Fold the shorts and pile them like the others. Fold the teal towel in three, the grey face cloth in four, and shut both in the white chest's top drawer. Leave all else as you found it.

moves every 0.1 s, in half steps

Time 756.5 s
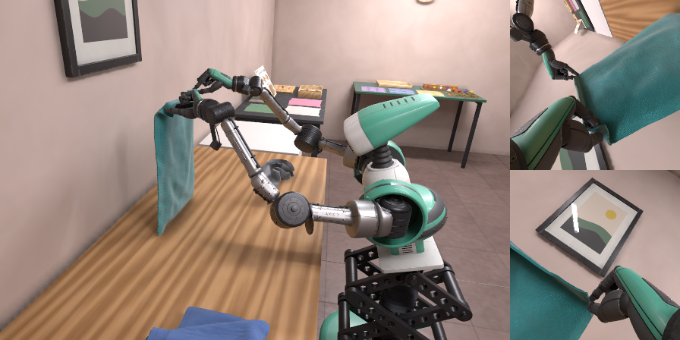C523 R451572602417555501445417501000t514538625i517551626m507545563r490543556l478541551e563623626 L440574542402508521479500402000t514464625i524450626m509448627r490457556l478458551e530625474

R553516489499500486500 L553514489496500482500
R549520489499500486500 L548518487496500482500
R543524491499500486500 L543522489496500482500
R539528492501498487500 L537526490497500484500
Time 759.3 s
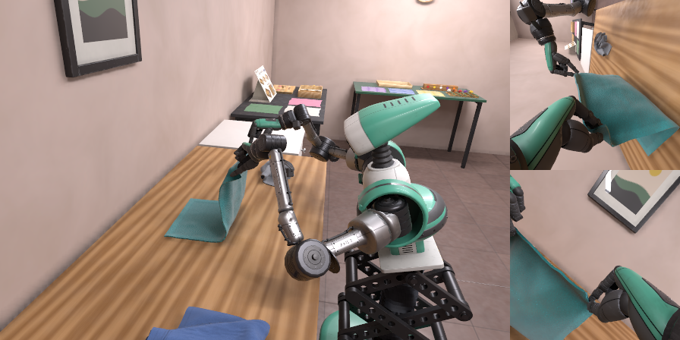C523 R503621591453588500412453501000t514538625i517551626m507545563r490543556l478541551e584642649 L492623531430570515479500402000t514464625i524450626m509448627r490457556l478458551e540645446

R531532493502500489500e514502509 L531530493497500488500
R531530493502500489500e514500509 L529530494499500488500
R529530494499500488500 L529530492498500490500
R529532494499500488500 L529530492498498490500
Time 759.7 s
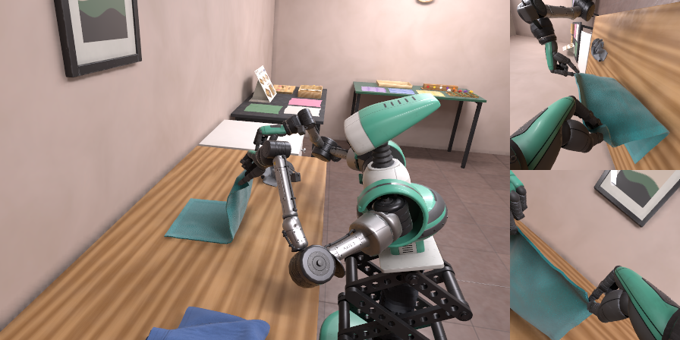C523 R509627589459591500409459501000t514538625i517551626m507545563r490543556l478541551e586642651 L498629530436575514479500402000t514464625i524450626m509448627r490457556l478458551e542647442

R527530494500500490500 L529530494498500490500
R527530494500500490500 L529530494497500488500
R527528494500500490500 L527528494497500488500
R527528494502500489500 L527526494498500490500
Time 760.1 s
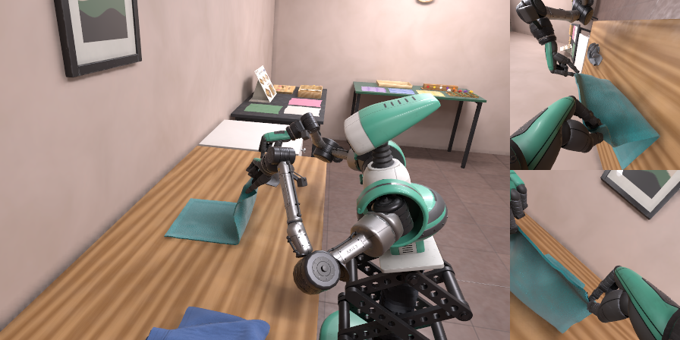C523 R515634588465594500406465501000t514538625i517551626m507545563r490543556l478541551e588644652 L504636529441580512479500402000t514464625i524450626m509448627r490457556l478458551e545649440

R527526494501500487500 L527526494498500490500
R527526494501500487500 L527526494497500486500
R527526494499500488500 L525524495497500484500
R525526495499500486500 L525524495497500484500
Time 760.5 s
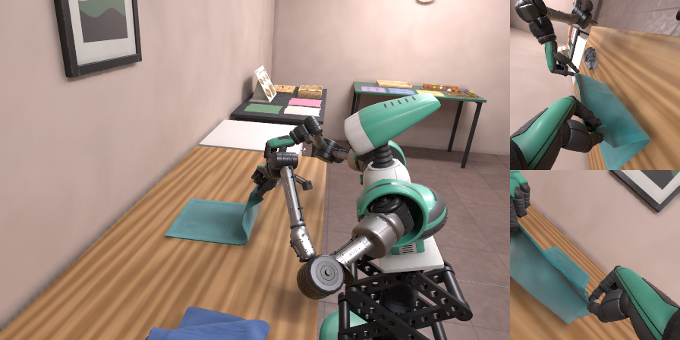C523 R521639587473596500404473501000t514538625i517551626m507545563r490543556l478541551e590645652 L509641528448585511479500402000t514464625i524450626m509448627r490457556l478458551e547651438

R525524495499500486500 L525522495497500484500
R525522495501500487500 L525522493497500484500
R523520495502500489500 L523520493497498486500
R516512497500500492500 L516512497498498490500
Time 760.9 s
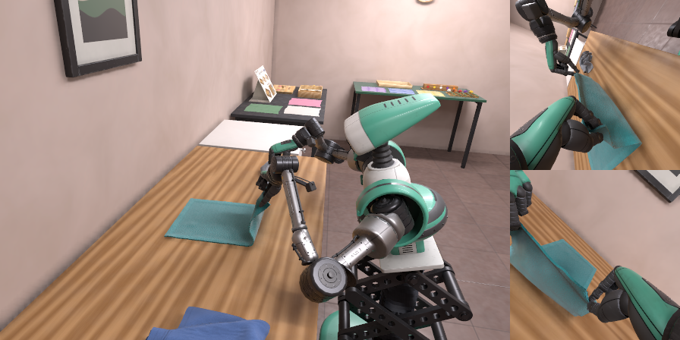C523 R526644586481598500402481501000t514538625i517551626m507545563r490543556l478541551e590646652 L515646526457590509479500402000t514464625i524450626m509448627r490457556l478458551e548652436

R506504499 L506504499499500496500
hold
hold
hold
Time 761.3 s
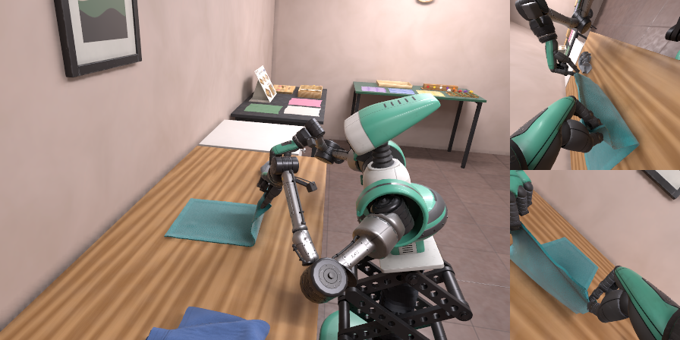C523 R527645586483599500401483501000t514538625i517551626m507545563r490543556l478541551e590646652 L515647526459591508479500402000t514464625i524450626m509448627r490457556l478458551e548652436

hold
R490506502501500496500 L492504502501500494500
R480512504501500494500 L482510504499500488500
R473514506500500492500 L474514504501500484500
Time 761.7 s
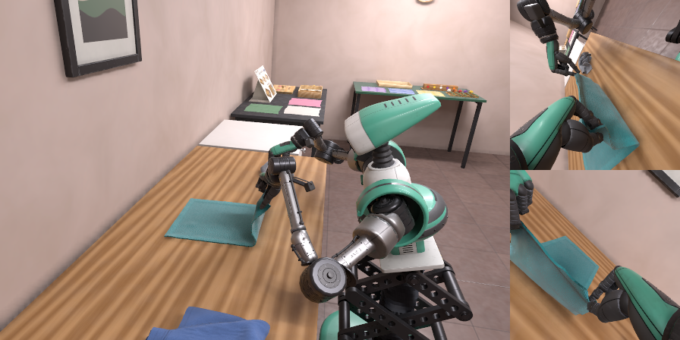C523 R525646586485599500401485501000t514538625i517551626m507545563r490543556l478541551e589646651 L514648527462592509479501402000t514464625i524450626m509448627r490457556l478458551e548652437

R471514506500498490500 L472514504501500484500
R469516507500498490500 L472514504499502484500
R469518507500500490500 L472516504499502484500
R469518507500500490500 L472518504500500482500
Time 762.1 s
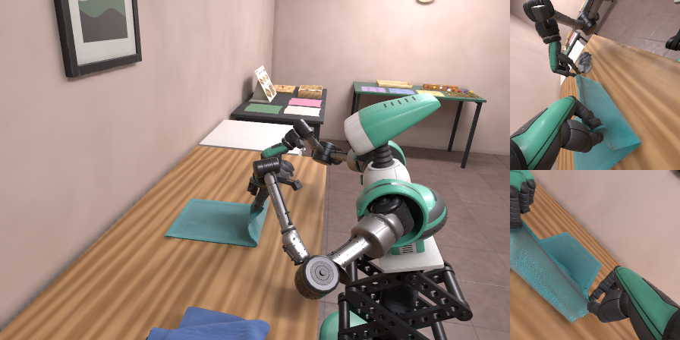C523 R519649587492600500400492500000t514538625i517551626m507545563r490543556l478541551e586647649 L509651527474596509478503402000t514464625i524450626m509448627r490457556l478458551e545654441

R469520507500500490500 L470520504500500482500
R468520505500500490500 L470518504500500482500
R469522507500500492500 L468520505498502482500
R469522507501500494500 L470522504498502482500
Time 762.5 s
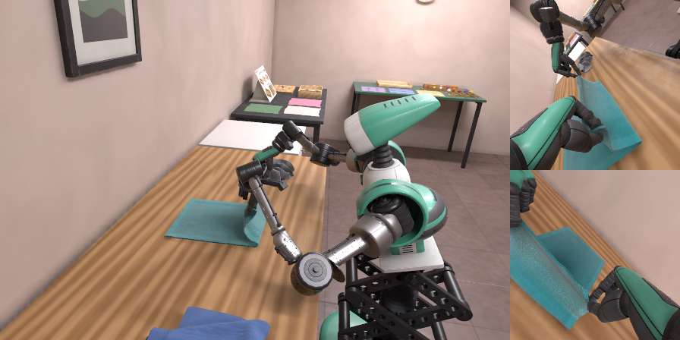C523 R513654588500600500400500500000t514538625i517551626m507545563r490543556l478541551e583648647 L503655528487599508478505403000t514464625i524450626m509448627r490457556l478458551e542655446

R469524507501502496500 L468522505500500482500
R469526507499502496500 L468524505500498482500
R469528507499502496500e493502495 L468524505498498482500
R467528507501502496500 L468526505498500482500
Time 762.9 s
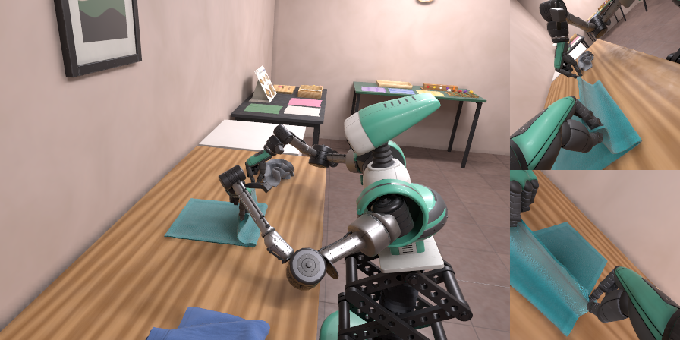C523 R507659589503600500400503501000t514538625i517551626m507545563r490543556l478541551e581649645 L497660530500600508479508402000t514464625i524450626m509448627r490457556l478458551e539655452

R469526507 L468526505499500484500
R471526506500502498500 L468526505499500484500
R473528506499502496500 L470526504499500484500
R473528506499502496500 L472526504501500484500
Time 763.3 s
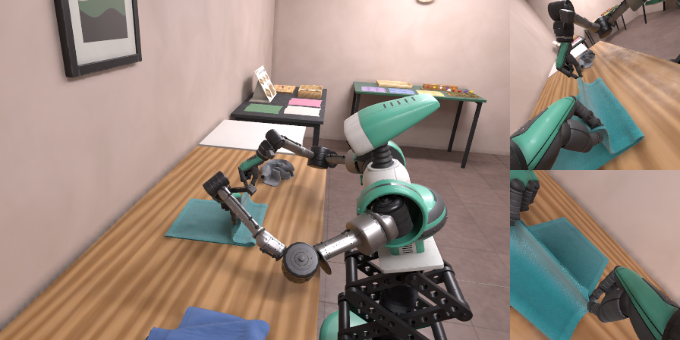C523 R501665591506600500400506502000t514538625i517551626m507545563r490543556l478541551e579650643 L491665531512599507480509402000t514464625i524450626m509448627r490457556l478458551e536655458

R473528506500502498500 L472526504501500484500
R475528505500504498500 L474526504501498484500
R477528505 L476524503501498484500
R478528505502502498500 L478524503501498484500
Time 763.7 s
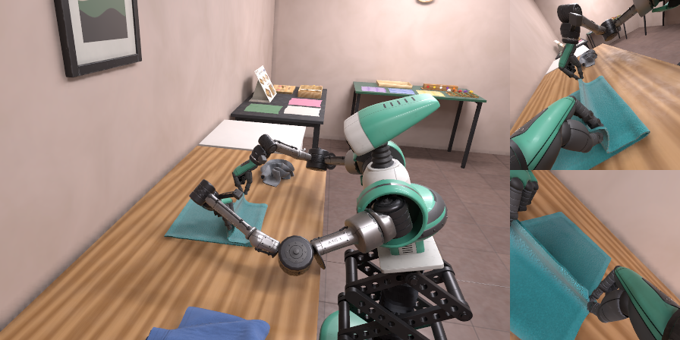C523 R495671592508600499400508505000t514538625i517551626m507545563r490543556l478541551e578652641 L486671531524597508482512402000t514464625i524450626m509448627r490457556l478458551e534654465

R478528503502502498500 L478524503501498485500
R480526502500502498500 L478526503501498485500
R482526502500502498500 L480524502501498485500
R484526503500502498500 L482522504501498485500
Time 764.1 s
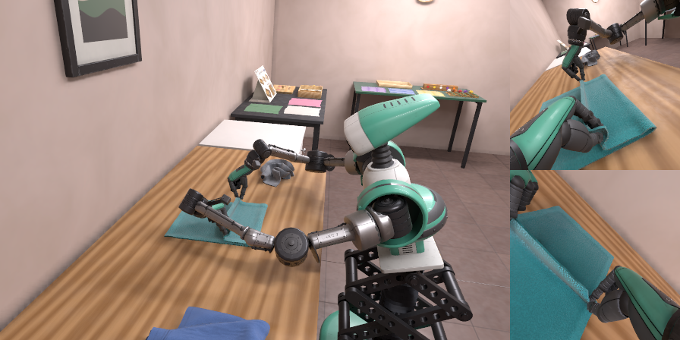C523 R491677592510600500401510506000t514538625i517551626m507545563r490543556l478541551e576654639 L482676532535593509485515402000t514464625i524450626m509449627r490457556l478458551e532652472

R484524503500502498500 L484520503502500489500
R490514502 L490514502501500494500
hold
hold
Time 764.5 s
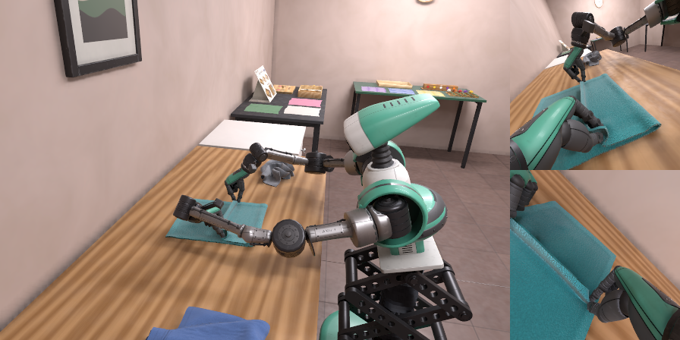C523 R489680593511599499401511507000t514538625i517551626m507545563r490543556l478541551e575655638 L480679533540591510486517402000t514464625i524450626m509449627r490457556l478458551e531650478

hold
hold
R502494500 L504492499
R506488499500502500500 L507484496502498502500
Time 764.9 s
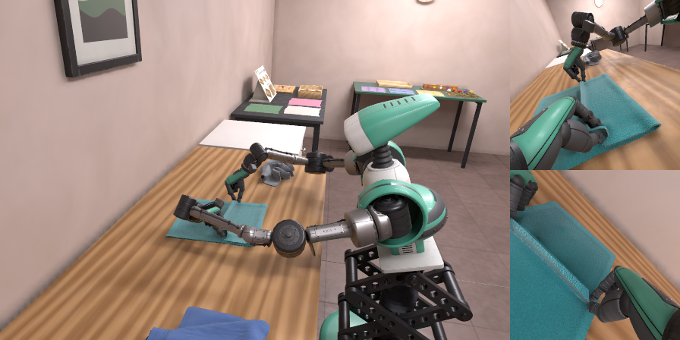C523 R489680593511599499401511507000t514538625i517551626m507545563r490543556l478541551e575655638 L480678533540591509486516402000t514464625i524450626m509449627r490457556l478458551e531650477

R506484499 L511482496503498503500
R508486498 L513484495505498503500
R506490499 L513490495505498503500
R506496499 L512496497505498503500e509510474
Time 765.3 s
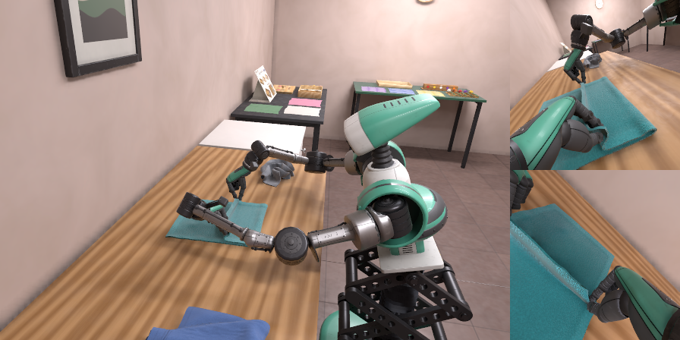C523 R490677592510599499401511508000t514538625i517551626m507545563r490543556l478541551e575654638 L482675532538592512486519403000t514464625i524450626m509449627r490457556l478458551e533653472

R506502499 L511502496504498501500
R506508499 L509506496504498499500
R506514499 L509514496504498499500
R504512499 L507516496504500499500
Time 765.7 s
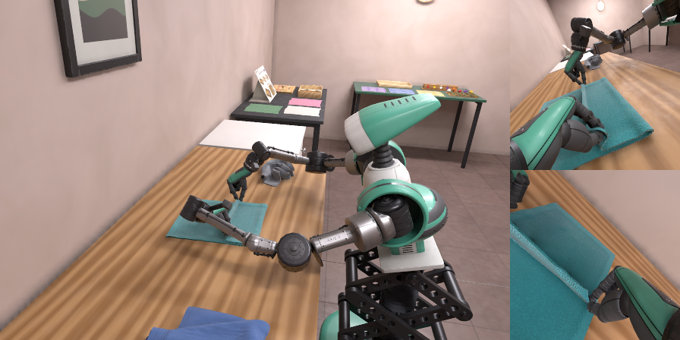C523 R491678592511599499401511508000t514538625i517551626m507545563r490543556l478541551e576654639 L484676531537592515488521403000t514464625i524450626m509449627r490457556l478458551e534655468

R502508500
hold
hold
hold
Rt502517494i503483493m500500501r499500501l500500501 Lt503481494i498508497m496510495r499500501
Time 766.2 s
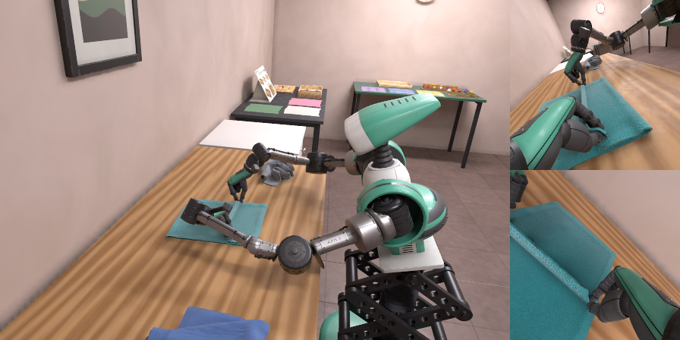C523 R492680592511599499401511508000t514538625i517551626m507545563r490543556l478541551e577655639 L485678531537591516487523403000t514464625i524450626m509448627r490457556l478458551e535656468

Rt502505497i501497498m500499505r500498503l500500503 Lt502494497i501495501m498499497r500502503l501502502
Rt501492499i498516501m500501507r500499505l501498507 Lt502508499i501485501m499486499r500502505l501502506
Rt500487500i497520501m500499509r500499505l500498504 Lt502514499i500483500m500483499r500502508l501502508
Rt501486500i498517499m500499507r500499503l500499502 Lt501517500i499484499m499483499l500501506
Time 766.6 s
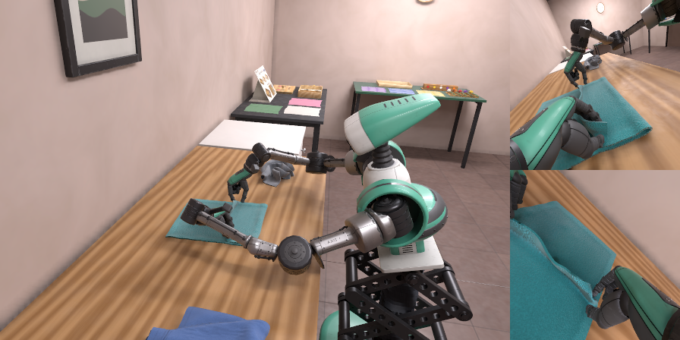C523 R491680592511599499401511508008t515531624i516564626m507545570r490542561l478540556e577655639 L485678531537591516487522403016t515468624i524437627m507436626r490460562l479461557e535656468

Rt500492501i499506499r500500502l500500502 Lt500513500i499492499m499492499r500500504
Rt500498500i500500499r500500502 Lt500509500m500498500r500500502
Rr500500502 Lt500504500
Rr500500502l501500501 Lt500498501
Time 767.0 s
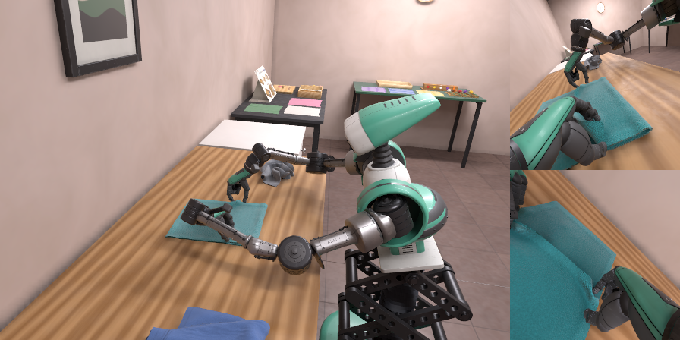C523 R491680592511599499401511508018t515524624i515570625m507544574r490541564l478540558e577655639 L485678531537591516487522403037t515482624i524430626m507429625r490460566l479461560e535656468

Rr500500502l501500501 Lt500496501m500501500
Lt500496500
Rr500499501
Rr500499501
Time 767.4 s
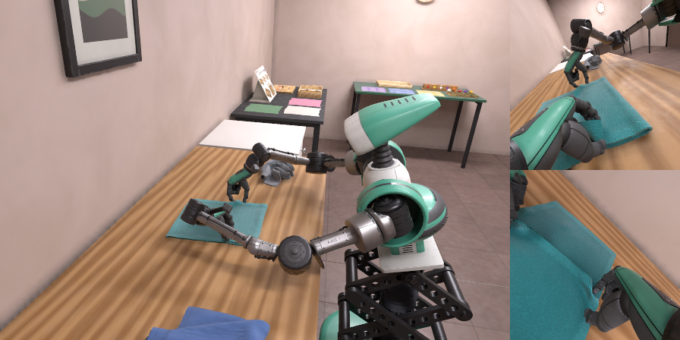C523 R491680592511599499401511508018t515524624i515570625m507544574r490541566l479540559e577655639 L485678531537591516487522403032t515477624i524429626m507430625r490460566l479461560e535656468

hold
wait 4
R500496500 L500496498
R500490500 L499490496
R502486500 L499488496
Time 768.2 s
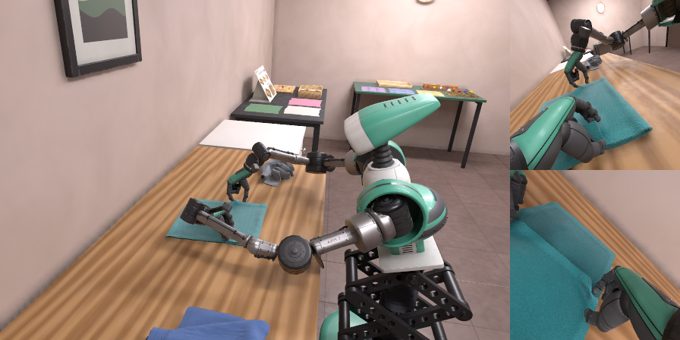C523 R491679592511599499401511508018t515524624i515570625m507544574r490540566l479540559e576655639 L485677531537591516487522403032t515477624i524429626m507430625r490460566l479461560e535656467

R502486500 L501488496
R502488500 L501488494
R500488500 L499488494
L499492496
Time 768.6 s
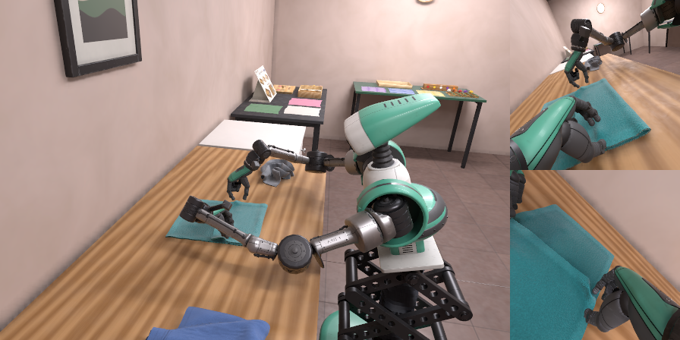C523 R491676592510599499401511508017t515524624i515570625m507544574r490540566l479540559e576654639 L484675530537591516487522403032t515477624i524429626m507430625r490460566l479461560e534655467

hold
hold
hold
hold
R498492500500500502500 L498490500498490502500
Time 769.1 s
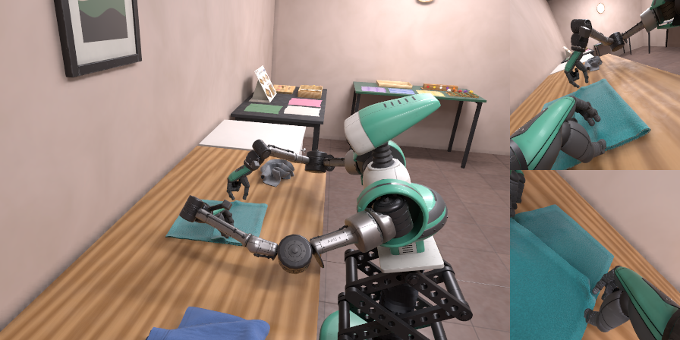C523 R491676592511599499401511508017t515524624i515570625m507544574r490540566l479540559e576654639 L484675530537591516488522403032t515477624i524429626m507430625r490460566l479461560e534655467

R494484501 L496482499497482507500
R490478502 L493476495496478509500
R490480502500500502500 L493476495495478507500
R488480503501500504500 L491476498493476508500
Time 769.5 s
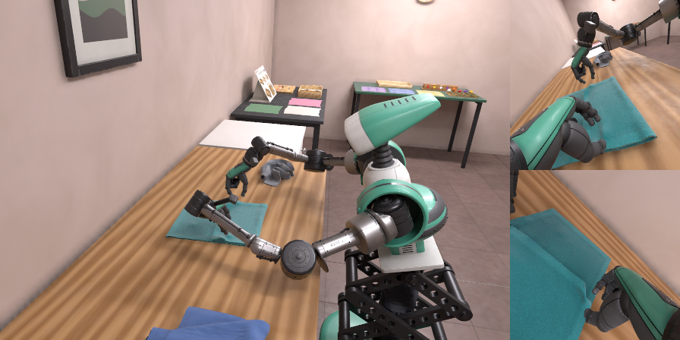C523 R490673592509600500401509508017t515524624i515570625m507544574r490540566l479540559e575652638 L483670529530594519502519402032t515477624i524429626m507430625r490460566l479461560e536656462

R486480503499500504500 L489478498494476510500
R486480503499500504500 L489478498494474511500
R486482503 L487480499496474511500
R484484503501500504500 L485482499494472510500
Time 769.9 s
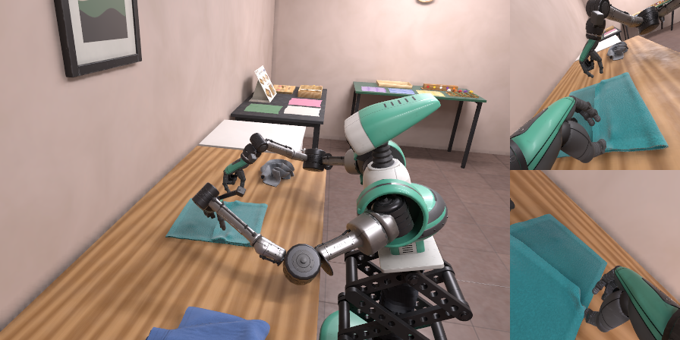C523 R487669593507600499401507507017t515524624i515570625m507544574r490540566l479540559e573651637 L480667529521596519516516403032t515477624i524429626m507430625r490460566l479461560e538656456

R482488504 L484488499494472510500
R480494502501500504500 L484492501493472508500
R480496502 L482496502493470506500
R480498502 L480498502493470504500
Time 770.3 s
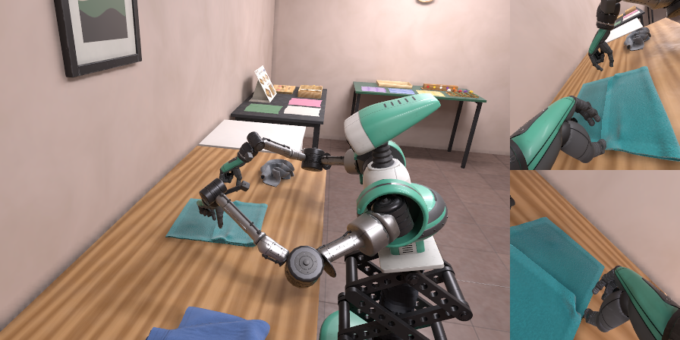C523 R482668594505600500400505507017t515524624i515570625m507544574r490540566l479540559e571650635 L476665529512598517537512408032t515477624i524429626m507430625r490460566l479461560e539655453

R478498505500500502500 L476498501493468504500e500488490
R477500505 L476500503492468502500
R474500504501500504500 L474498504492468502500
R474500504e490490492 L473498506492470502500
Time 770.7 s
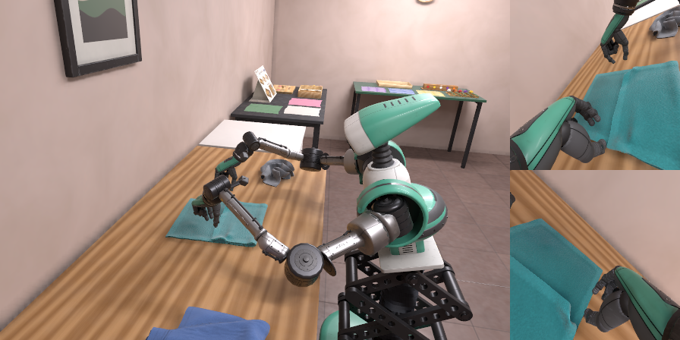C523 R478668594504600500400504507017t515524624i515570625m507544574r490540566l479540559e569649633 L471665530508599515554508416032t515477624i524429626m507430625r490460566l479461560e538653452

R474500504 L470500504492470502500
R474498504 L468502505492468502500
R474498504500500502500 L468500505492468502500
R472500504 L467500507492470502500
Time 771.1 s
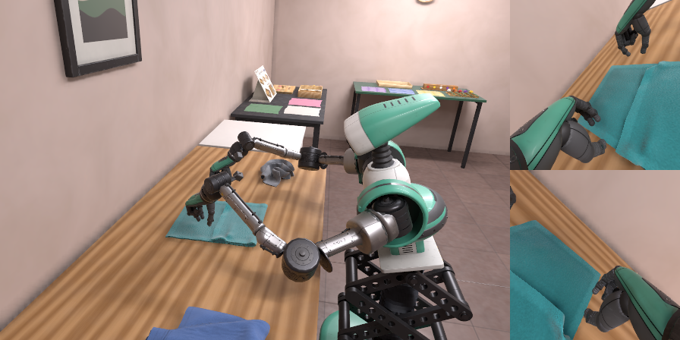C523 R472668596503600500400503508017t515524624i515570625m507544574r490540566l479540559e567647631 L464666530504599510573504432032t515477624i524429626m507430625r490460566l479461560e537651455

R472500504 L466500505492470502500
R472500502498500502500 L467502507492472502500
R472500504499500504500 L466502505493472504500
R472500504 L467504509494472501500
